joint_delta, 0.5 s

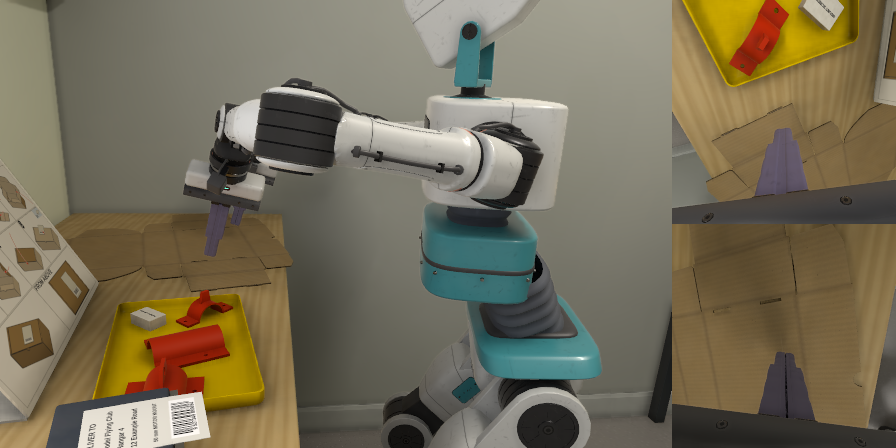R joints 82 44 -77 85 -106 83 -61, 599 -263 848, 28 1 -96, -94 -19 -28, 0. L joints 104 39 -101 104 -90 63 -10, 528 92 892, 31 -27 -91, 93 28 23, 0. Torso joints 267. Base. Camera 181 967 1201, 12 -96 -27, -99 -14 3

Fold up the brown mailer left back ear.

R463471511359344279545501 L494251441240463631603500 B500500500
